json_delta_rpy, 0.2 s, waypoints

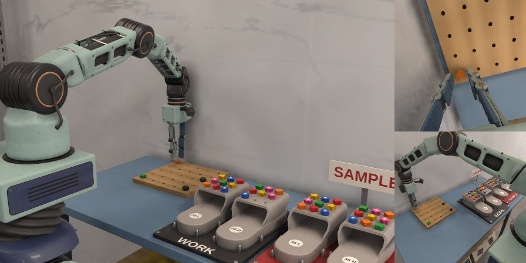R 678 158 55, 0 -1 -100, -100 -1 0, 33. Base. Camera -497 -849 536, 76 60 -25, 61 -79 -1

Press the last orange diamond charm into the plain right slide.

{"arm": {"position": {"x": 0.2, "y": 0.2, "z": -11.9}, "rotation": {"roll": 0.2, "pitch": 0.0, "yaw": 0.1}}, "base": {"forward": 0.1, "left": 0.0, "turn_left": 0.0}}
